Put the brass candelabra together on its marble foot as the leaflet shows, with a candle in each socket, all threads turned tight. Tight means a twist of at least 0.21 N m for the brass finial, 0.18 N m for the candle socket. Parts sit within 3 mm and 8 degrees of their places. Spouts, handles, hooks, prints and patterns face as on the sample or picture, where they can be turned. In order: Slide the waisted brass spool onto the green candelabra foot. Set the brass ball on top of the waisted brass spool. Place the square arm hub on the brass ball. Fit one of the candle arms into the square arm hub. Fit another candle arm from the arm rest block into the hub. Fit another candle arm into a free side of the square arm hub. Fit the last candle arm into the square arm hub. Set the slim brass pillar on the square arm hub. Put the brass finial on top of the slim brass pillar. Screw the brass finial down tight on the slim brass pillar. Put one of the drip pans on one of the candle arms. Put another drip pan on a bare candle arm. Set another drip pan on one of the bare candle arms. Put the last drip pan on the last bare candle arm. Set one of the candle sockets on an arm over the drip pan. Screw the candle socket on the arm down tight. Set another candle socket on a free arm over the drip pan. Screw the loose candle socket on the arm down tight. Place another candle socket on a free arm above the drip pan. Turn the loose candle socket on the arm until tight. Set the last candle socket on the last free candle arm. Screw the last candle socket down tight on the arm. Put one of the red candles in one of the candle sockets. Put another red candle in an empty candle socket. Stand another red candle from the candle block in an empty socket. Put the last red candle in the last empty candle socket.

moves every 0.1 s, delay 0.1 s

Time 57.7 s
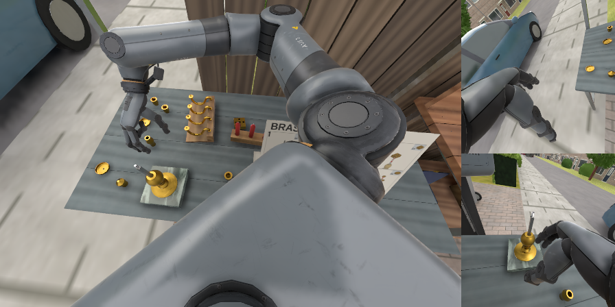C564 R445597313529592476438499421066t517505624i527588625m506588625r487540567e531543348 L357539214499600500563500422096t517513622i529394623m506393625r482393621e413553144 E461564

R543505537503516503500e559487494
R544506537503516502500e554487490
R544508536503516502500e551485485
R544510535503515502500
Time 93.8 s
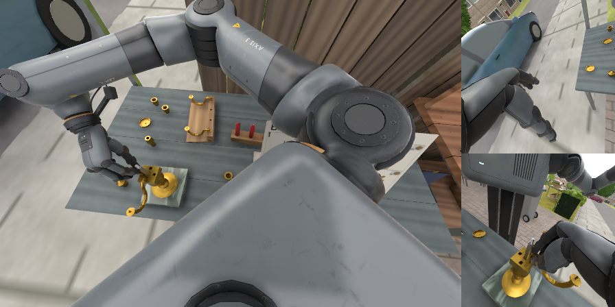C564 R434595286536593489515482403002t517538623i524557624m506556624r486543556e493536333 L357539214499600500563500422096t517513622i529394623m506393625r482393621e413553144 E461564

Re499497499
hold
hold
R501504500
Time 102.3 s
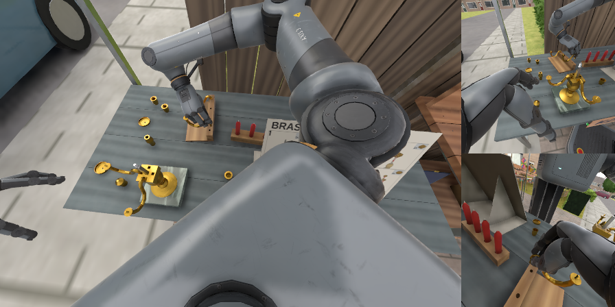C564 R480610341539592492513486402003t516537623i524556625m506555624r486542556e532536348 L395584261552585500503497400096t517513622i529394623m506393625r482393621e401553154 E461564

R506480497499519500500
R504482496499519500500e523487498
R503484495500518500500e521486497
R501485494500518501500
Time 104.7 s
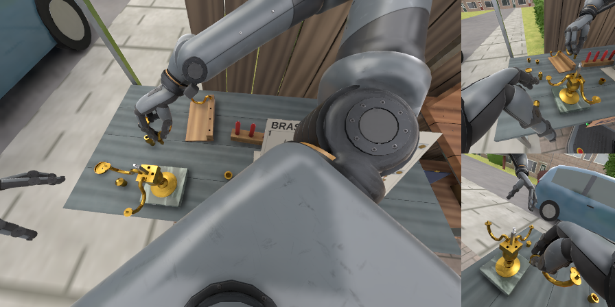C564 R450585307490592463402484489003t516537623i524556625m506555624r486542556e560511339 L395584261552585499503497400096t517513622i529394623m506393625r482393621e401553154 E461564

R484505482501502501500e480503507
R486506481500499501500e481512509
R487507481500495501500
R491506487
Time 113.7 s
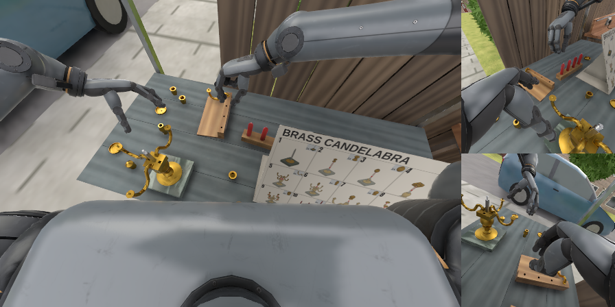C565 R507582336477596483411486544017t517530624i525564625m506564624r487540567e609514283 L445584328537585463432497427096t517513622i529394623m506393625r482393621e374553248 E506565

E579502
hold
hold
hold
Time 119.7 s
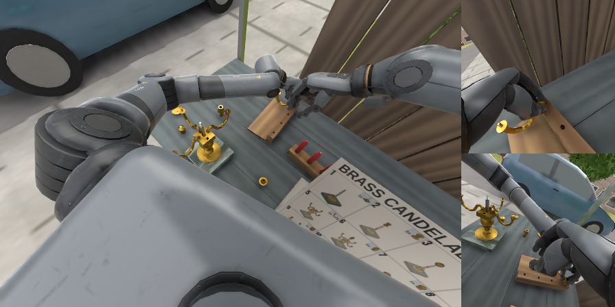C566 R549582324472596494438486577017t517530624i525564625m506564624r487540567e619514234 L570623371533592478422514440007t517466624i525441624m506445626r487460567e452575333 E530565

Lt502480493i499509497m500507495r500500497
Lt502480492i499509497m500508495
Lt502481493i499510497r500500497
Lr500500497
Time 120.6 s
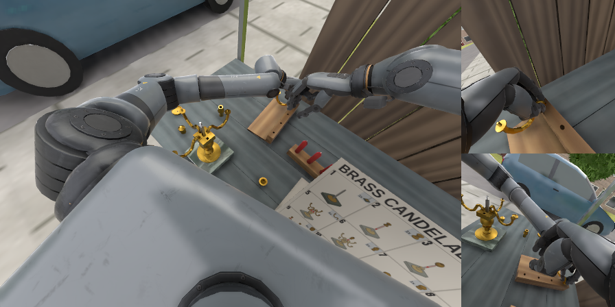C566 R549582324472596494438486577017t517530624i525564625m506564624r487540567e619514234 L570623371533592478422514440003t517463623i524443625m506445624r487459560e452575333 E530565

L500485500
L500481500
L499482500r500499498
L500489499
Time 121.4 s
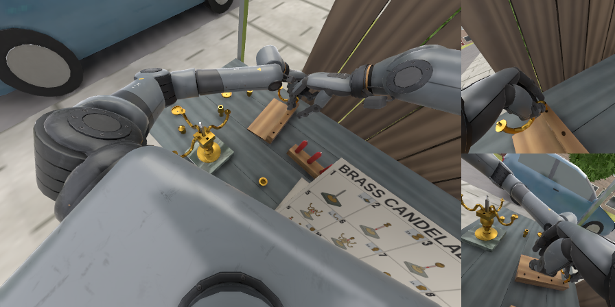C566 R548582324472596494438486577017t517530624i525564625m506564624r487540567e619514234 L569615371533592478422514440003t517463623i524443624m506445625r486458556e450572334 E530565

L478465487501502500500
L471463481500505500500
L467463477500510500500
L465465475500514501500
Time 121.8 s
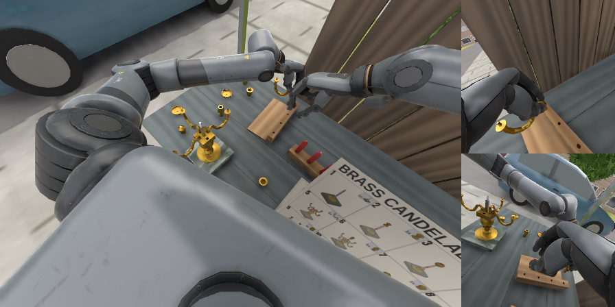C566 R549582324472596494438486577017t517530624i525564625m506564624r487540567e619514234 L560600364532592477419515443003t517463623i524443624m506445625r486458556e440567335 E530565

L465470474500517501500e466470496
L466474473500519500500e470472494
L468478474500520500500
L470481475500520500500
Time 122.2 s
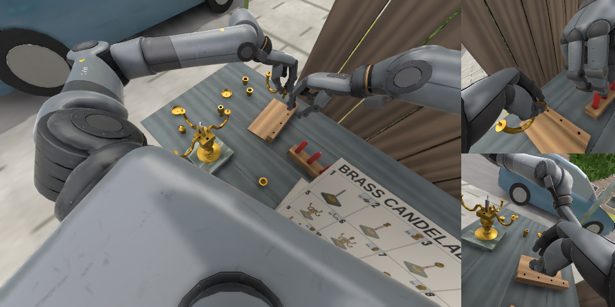C566 R549582324472596494438486577017t517530624i525564625m506564624r487540567e619514234 L545589353526592472407515465003t517463623i524443624m506445625r486458556e425556333 E530565

L473484477499520500500
L474486478499520500500
L475488479500520500500
L477489480500520500500
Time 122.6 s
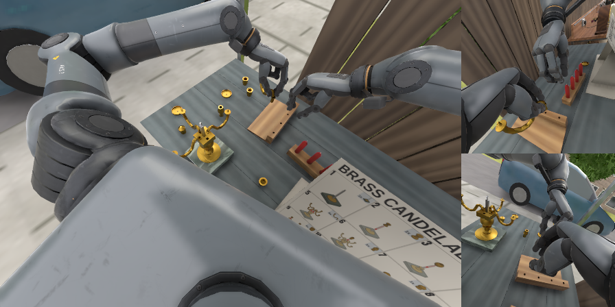C566 R548582324472596494438486577017t517530624i525564625m506564624r487540567e619514234 L533582343517592466401515493003t517463623i524443624m506445625r486458556e418551330 E530565

L478491480500520500500
L479492481499520500500
L479493482499520500500
L480493482500519499500
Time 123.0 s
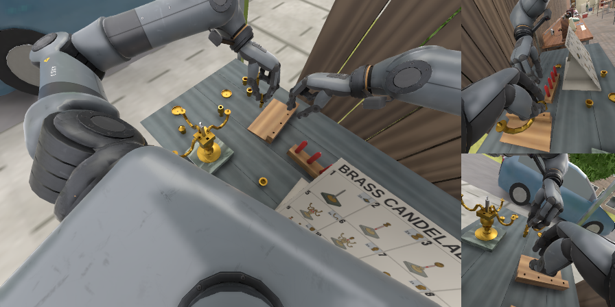C566 R548582324472596494438486577017t517530624i525564625m506564624r487540567e619514234 L523579334507593463403515521003t517463623i524443624m506445625r486458556e415550328 E530565

L481494482500519499500
L481495482500520500500
L482496483499520500500e505501503
L483497484499520500500e504500503
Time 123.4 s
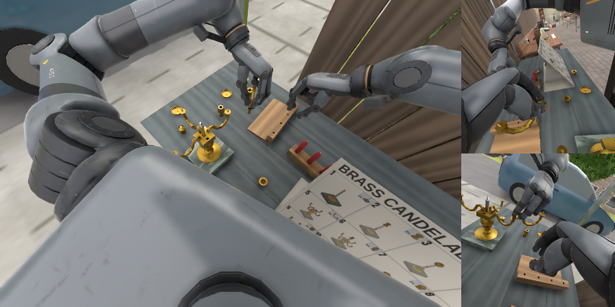C566 R549582324472596494438486577017t517530624i525564625m506564624r487540567e619514234 L514577327497593463413516548003t517463623i524443624m506445625r486458556e415550328 E530565

L484497485500520500500t504482493i499510496m500508496r500499500
L484497485500519500500
L484498485500519499500
L485499486500519499500
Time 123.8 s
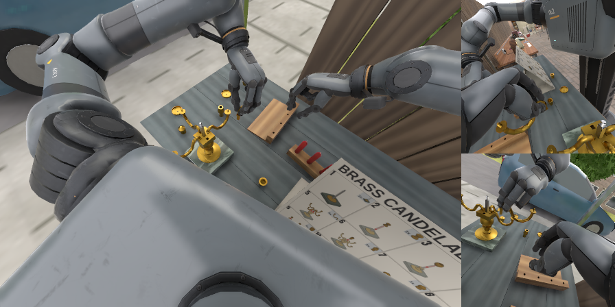C566 R549582324472596494438486577017t517530624i525564625m506564624r487540567e619514234 L507576320487593465430516570003t518463623i524443624m506445625r486457556e416551329 E530565

L486499486499519500500
L486499487499519500500
L486500487500520500500
L487500487500520500500
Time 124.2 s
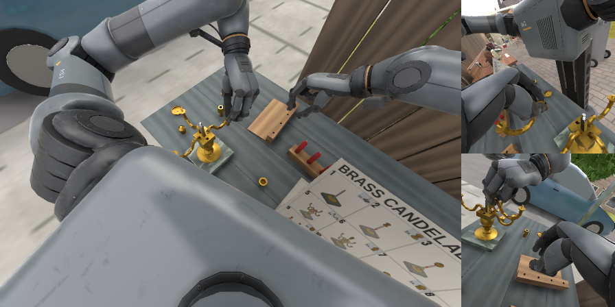C566 R548582324472596494438486577017t517530624i525564625m506564624r487540567e619514234 L500576315478593470453517587003t518463623i524443624m506445625r486457556e419553330 E530565

L488501488500519500500
L488502489500519500500t502483494i499511496
L489502490500519500500e509501505
L489502490500519500500e507493506
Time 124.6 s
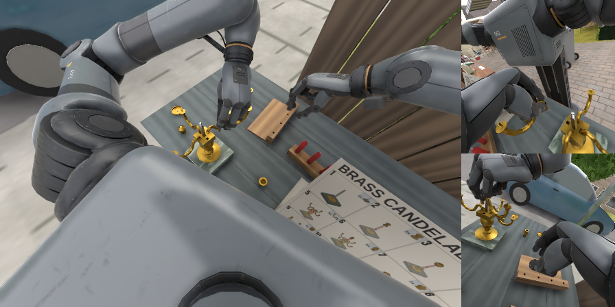C566 R548582324472596494438486577017t517530624i525564625m506564624r487540567e619514234 L494576310470593478480517597003t518463623i524443624m506445625r486457556e423555332 E530565

L489502490500519500500e506486506
L490502491500518500500e506483506
L491503492499519500500e507481507
L491504493499519500500e507482507
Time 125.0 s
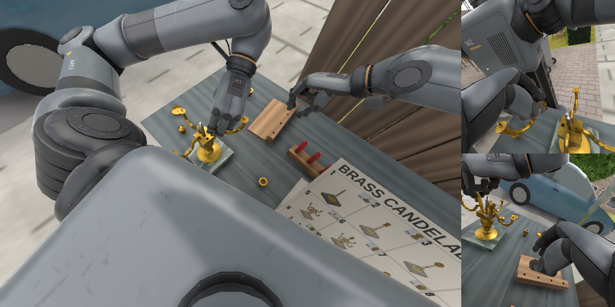C566 R549582324472596494438486577017t517530624i525564625m506564624r487540567e619514234 L490577306465593487508517598003t517463623i524443624m506445625r486457556e425550334 E530565

L492504494500519499500e508482506
L493504495500518499500e510484505
L494505496500519500500e511484507
L494506496500519500500e513485506
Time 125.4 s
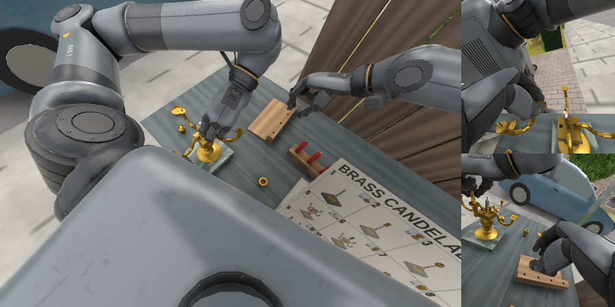C566 R548582324472596494438486577017t517530624i525564625m506564624r487540567e619514234 L486579304463593496535518592003t517463623i524443624m506445625r486457556e429543337 E530565

L496506498499519500500e514487506
Re500500500 L496506499499519500500e514488505
L497507501500519500500e516486505
L498507502500518500500e516484504
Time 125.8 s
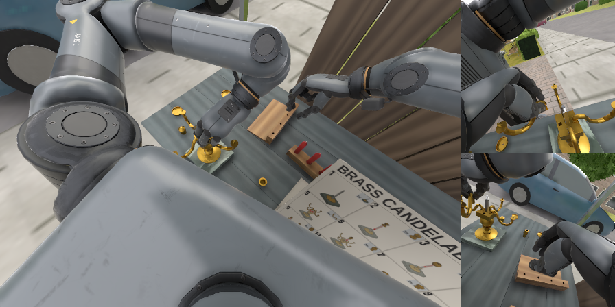C566 R549583324472596494437486577017t517530624i525564625m506564624r487540567e619514235 L484583304463593506560518578003t517463623i524443624m506445625r486457556e435537339 E530565

L500507504500518499500e517482503
L502509505500519499500e518483503
L503509507500518500500e518485503
L503508508500516500500e515489502
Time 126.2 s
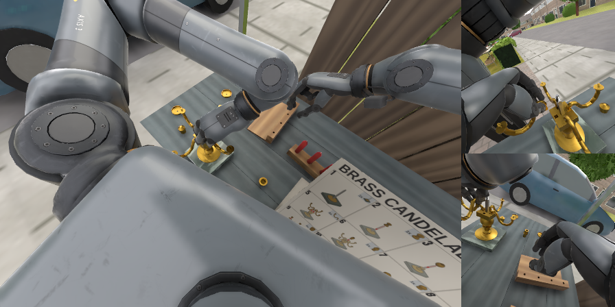C566 R549582324472596494438486577017t517530624i525564625m506564624r487540567e619514234 L485586306467593516579518558003t517463623i524443624m506445625r486457556e443530341 E530565

L502505505500510500500e509493501
hold
hold
hold
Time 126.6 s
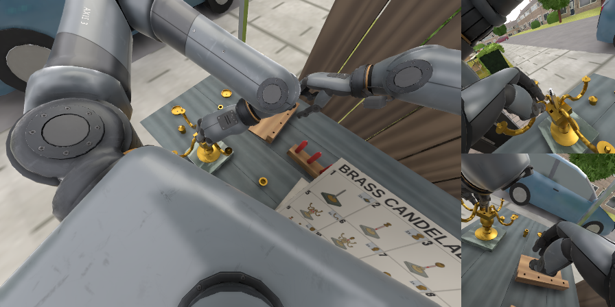C566 R548582324472596494438486577017t517530624i525564625m506564624r487540567e619514234 L486588308469593520585519548003t517463623i524443624m506445625r486457556e447527341 E530565

L498504504499502500500e500499499
L496509507498505501500t501483493i499512495m500507496e499499500
L497507505e500499500
hold
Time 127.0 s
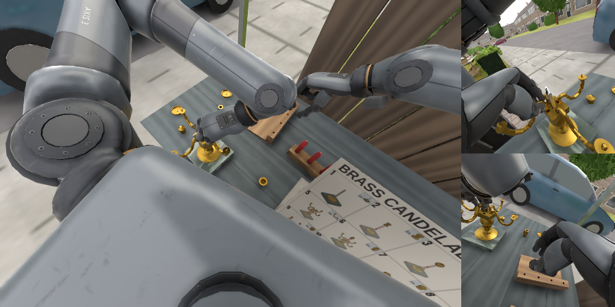C566 R549582324472596494438486577017t517530624i525564625m506564624r487540567e619514234 L485591310469593520587520545003t517463623i524443624m506445625r486457556e447527341 E530565

hold
hold
L500502501500499499500
L500505501500498499500e501496499
L500506500500498499500e502494499
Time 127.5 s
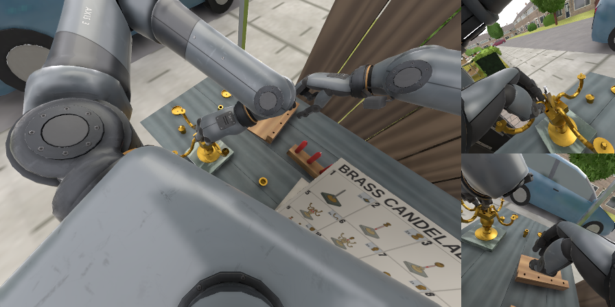C566 R548582324472596494438486577017t517530624i525564625m506564624r487540567e619514234 L485591310469593520587520545003t516464623i524444624m506445624r486457556e447527341 E530565

L500505500e503493499
Le502496499
hold
hold
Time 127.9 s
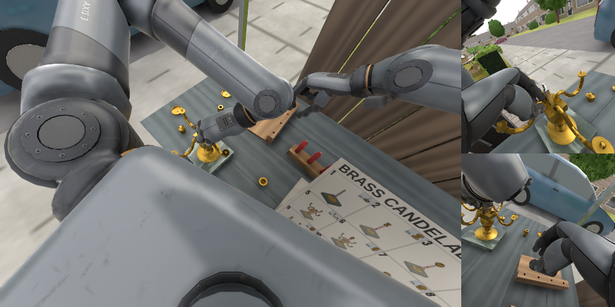C566 R548582324472596494438486577017t517530624i525564625m506564624r487540567e619514234 L485593310469593519587519546003t516464623i524444624m506445624r486457556e448524341 E530565

hold
L500504500
L500508500e503500501
L500510500e507497500
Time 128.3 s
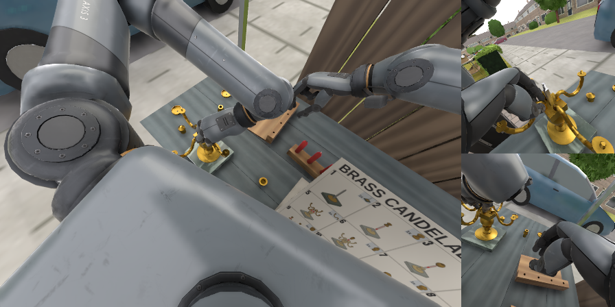C566 R549582324472596494438486577017t517530624i525564625m506564624r487540567e619514234 L485593310469593519587519546003t516463623i524444624m506445624r486457556e448524341 E530565

L500510500500500500500e507497500
L500511501e506499500
L500511501e503499501
Lt503483495m500507497e504500500
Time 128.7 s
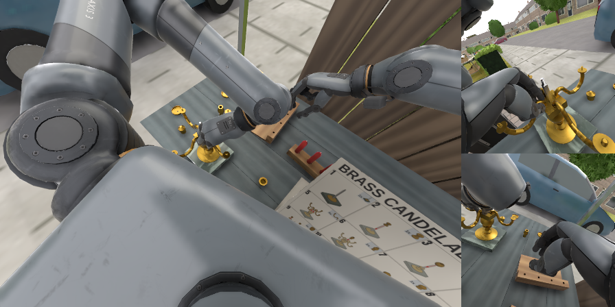C566 R548582324472596494438486577017t517530624i525564625m506564624r487540567e619514235 L485597310469593520586519546003t517463623i524443624m506445624r486457556e450523341 E530565

L499506500
Lt502483494i499510497m500509496
hold
Lt501487495i499508497m500507496
L499503500t500496499i500503499m500502499
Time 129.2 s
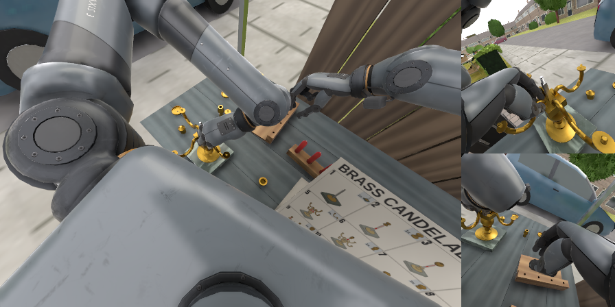C566 R548582324472596494438486577017t517530624i525564625m506564624r487540567e619514235 L485597310469593520587519546002t517462623i525442625m506445625r486457556e451522341 E530565

L499501500t500501500i500500499m500499500e501494499
L499500500t500502500m500499500e503490498
L499499500t500502500i500499500m500498500e504491498
L500499500t500503500i500498500m500498500e505492498
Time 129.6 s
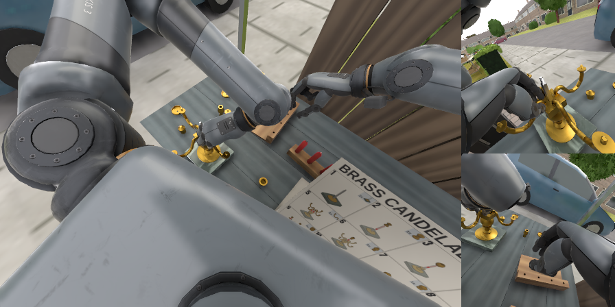C566 R548582324472596494438486577017t517530624i525564625m506564624r487540567e619514234 L485597310469593519587519546006t517464623i525440624m506443625r486457556e452519341 E530565

L501498500t500505500i500495500m500494499r500501502e505491498
Lt500505500r500501505
Li500498501m500496500r500501505
Lr500501505
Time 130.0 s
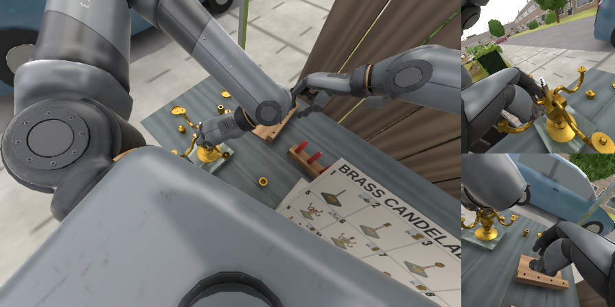C566 R549582324472596494438486577017t517530624i525564625m506564624r487540567e619514234 L485596310469593519587519546015t517468623i525436624m506438624r487458558e453516340 E530565

Li500501500r500501505
L500498499t500500501r500501504
L503490498r500501503e504489497
L506482496500499500500e506479494
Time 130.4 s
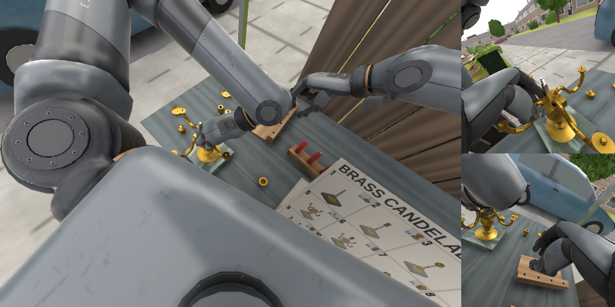C566 R549582324472596494438486577017t517530624i525564625m506564624r487540567e619514234 L485596310469593519587519546017t517470623i525437625m506437625r487459565e453516340 E530565

L507478493501497500500e505479493
L507478491500494500500r500500501e502485494
L506485494500489500500
L506493498499484500500
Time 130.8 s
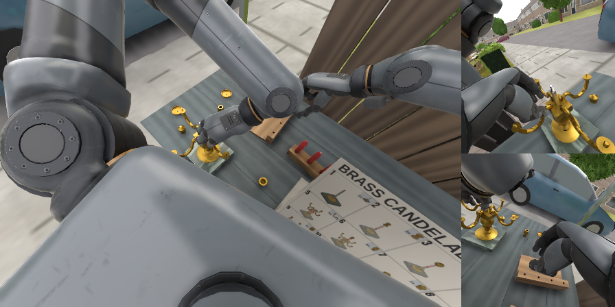C566 R548582324472596494438486577017t517530624i525564625m506564624r487540567e619514235 L488588307469593518584519550017t517470624i525437625m506437625r487460566e455508337 E530565

L508497504499481500500
L511498508499481500500
L513498511500481500500
L514498514500481500500
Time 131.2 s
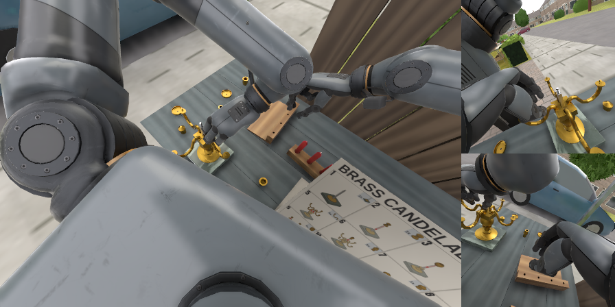C566 R549582324472596494438486577017t517530624i525564625m506564624r487540567e619514234 L491585308465593508569519570017t517470624i525437625m506437625r487460567e452509337 E530565

L514499516500481499500e496502500
L515499517500482499500
L516499518500482499500
L516500519500481500500
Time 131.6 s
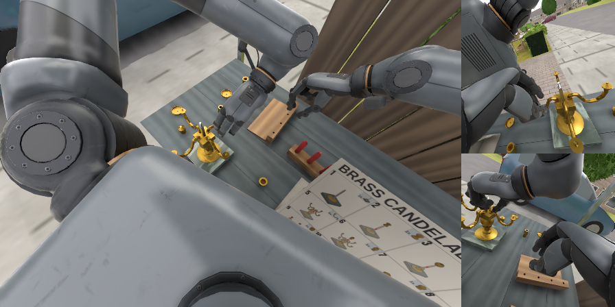C566 R549582324472596494438486577017t517530624i525564625m506564624r487540567e619514234 L498585314465594498547519586017t517470624i525437625m506437625r487460567e450510337 E530565

L516500520500481500500
L516500520500482499500
L517500521500482499500
L517501521500482499500
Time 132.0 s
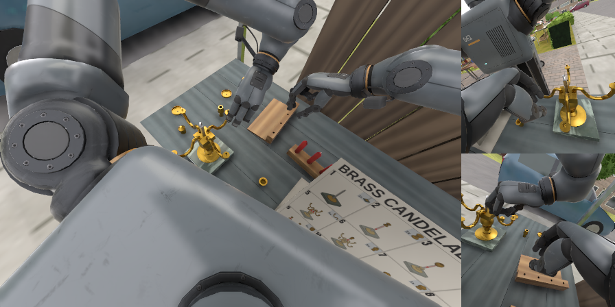C566 R548582324472596494438486577017t517530624i525564625m506564624r487540567e619514234 L505584322467594488521519596017t517470624i525437625m506437625r487460567e450512338 E530565

L517501521501481499500
L517500521501481499500
L516500522500482499500e503503501
L516501522500482499500
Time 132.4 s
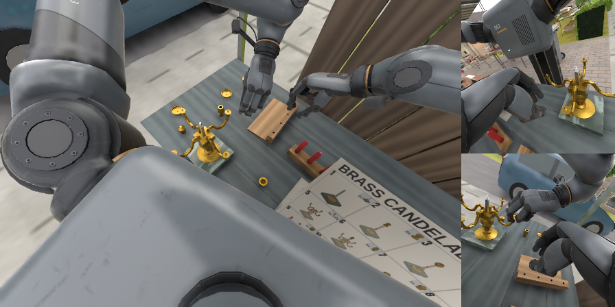C566 R548582324472596494438486577017t517530624i525564625m506564624r487540567e619514234 L512585331473594480494519598017t517470624i525437625m506437625r487460567e450515339 E530565

L517501522501481499500e500510503
L517502522501481499500e495517504
L516502522500481500500e496521505
L516502522500482500500e496522504
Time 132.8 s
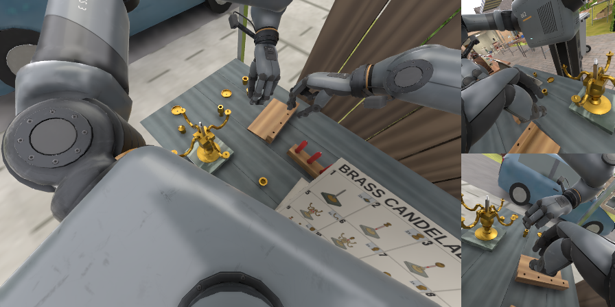C566 R548582324472596494438486577017t517530624i525564625m506564624r487540567e619514234 L520585341480594473467519592017t517470624i525437625m506437625r487460567e451519340 E530565

L516503521501482499500e495520503
L516503520501481499500e493517501
L515503520501481499500e495513501
L514503519501481499500e495512501
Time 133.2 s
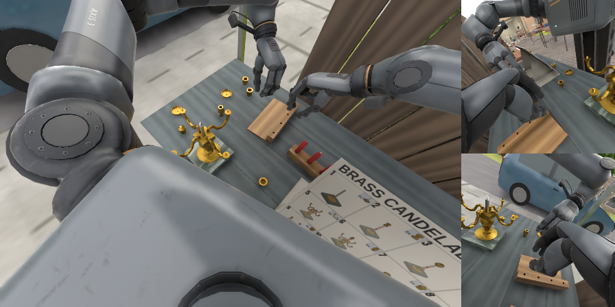C566 R548582324472596494438486577017t517530624i525564625m506564624r487540567e619514234 L527586350489594469443519580017t517470624i525437625m506437625r487460567e449528342 E530565

L514504518501481499500e495511501
L512505517501481499500e494505500
L510506513501482499500
L507507509501483499500
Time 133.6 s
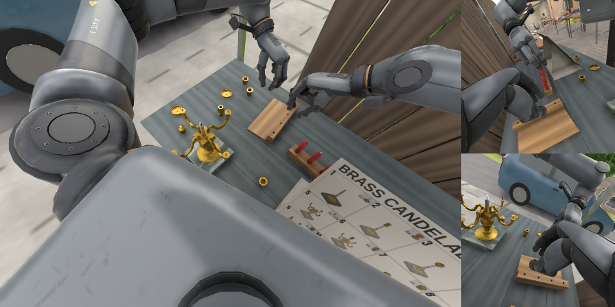C566 R548582324472596494438486577017t517530624i525564625m506564624r487540567e619514234 L533588358498595468423519561017t517470624i525437625m506437625r487460567e447532342 E530565

L503505505500489499500
L500502502500496500500
hold
hold
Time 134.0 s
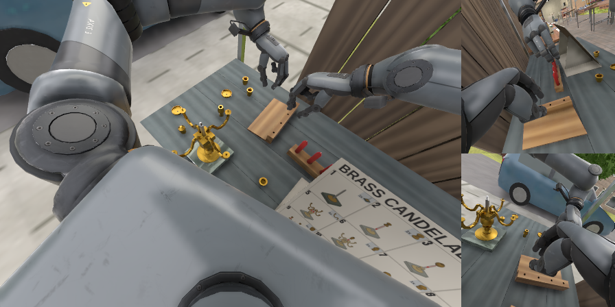C566 R549582324472596494438486577017t517530624i525564625m506564624r487540567e619514234 L535590361504595468414520547017t517470624i525437625m506437625r487460567e444532341 E530565

B500500501
B499500506
B498500517
B497500531
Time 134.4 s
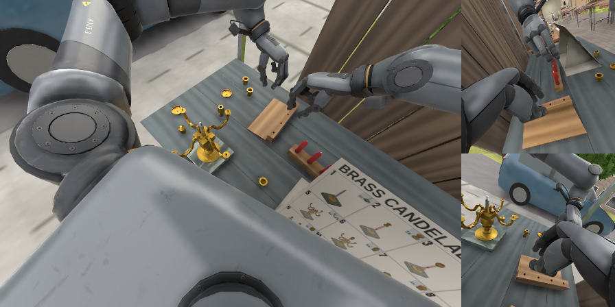C566 R548582324472596494438486577017t517530624i525564625m506564624r487540567e619514234 L535590361504595468414519548017t517470624i525437625m506437625r487460567e444532341 E530565

R498500500 B496500543
L498500501 B495500553
L498500500 B495500561
R499499500 B494500568
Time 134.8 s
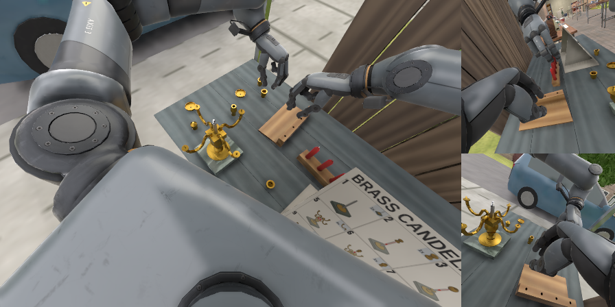C566 R548582324472596494438486577017t517530624i525564625m506564624r487540567e619514234 L535590361504595468414519548017t517470624i525437625m506437625r487460567e444532341 E530565

L499500500 B493499574
B492499578
B492499580
R499500500 L499499499 B492499579
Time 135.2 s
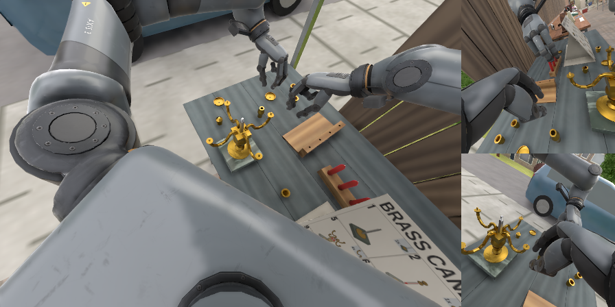C566 R548582324472596494438486577017t517530624i525564625m506564624r487540567e619514234 L535590361504595468414519548017t517470624i525437625m506437625r487460567e444532341 E530565

B493499576
B493499572
B494499566
B494500558
